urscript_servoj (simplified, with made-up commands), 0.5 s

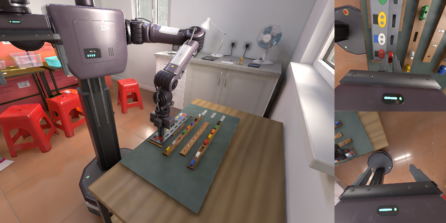R joints -9 138 37 123 -74 49 151, 373 -240 423, 0 0 -100, 0 -100 0, 110. L joints 88 34 -119 108 -62 -10 86, 396 134 57, 0 -1 -100, 97 26 0, 11. Torso joints 732. Base. Camera 841 -242 536, -64 58 -50, 66 75 3
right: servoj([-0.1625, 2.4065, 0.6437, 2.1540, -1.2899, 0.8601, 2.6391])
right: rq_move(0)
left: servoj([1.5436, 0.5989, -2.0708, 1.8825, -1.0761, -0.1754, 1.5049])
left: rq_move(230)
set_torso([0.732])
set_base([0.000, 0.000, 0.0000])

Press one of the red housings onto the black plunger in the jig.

right: servoj([-0.1679, 2.4103, 0.6432, 2.1486, -1.2878, 0.8596, 2.6376])
left: servoj([1.5273, 0.5804, -2.0982, 1.8498, -1.0400, -0.1813, 1.4901])
left: rq_move(255)
set_base([0.000, 0.000, -0.0003])
